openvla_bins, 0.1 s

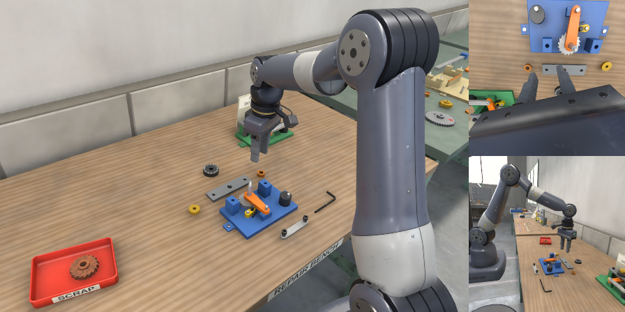R 65 -8 873, -5 80 59, -55 47 -69, 37. Base. Camera 641, 5 -80 -59

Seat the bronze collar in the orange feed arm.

132 124 143 127 120 122 87 128 128 128
